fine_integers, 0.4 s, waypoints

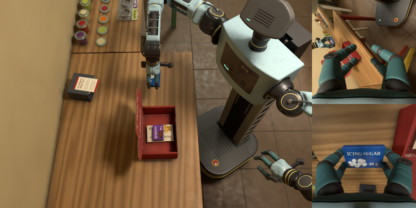R 358 -265 989, 1 -1 -100, 59 81 0, 84, tips 18 -50 132, 19 50 132, -19 51 132, -19 -50 132. L 228 332 1061, 0 -71 -70, 1 70 -71, 32, tips 18 24 131, 19 -24 131, -19 -24 131, -19 25 131. Base. Camera 728 404 2184, -23 -40 -89, -85 53 -3
35849,-26502,98856,9669,29776,-81,8435,1850,-5033,13159,1857,5023,13190,-1857,5054,13178,-1857,-5004,13161,22824,33174,106124,101,28979,-12064,3237,1815,2431,13108,1857,-2426,13119,-1857,-2421,13090,-1857,2465,13092,0,0,0

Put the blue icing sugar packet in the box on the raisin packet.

43080,-10476,97663,8360,30222,12,6940,1849,-4335,13214,1857,3803,13255,-1857,3767,13276,-1857,-3641,13227,22945,33262,106053,91,28980,-12076,3252,1820,2359,13062,1857,-2448,13125,-1857,-2406,13102,-1857,2427,13100,7,-3,0
